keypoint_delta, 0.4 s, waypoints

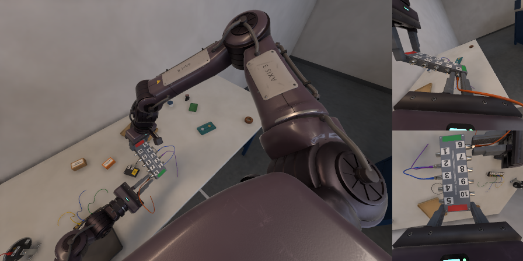R -245 534 357, -39 92 3, -56 -21 -80, 60. L -201 619 230, 56 21 80, 66 47 -58, 14. Camera 847, 0 78 63, 100 0 0

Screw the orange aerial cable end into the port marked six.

R500499500495498491506502507 L500500500
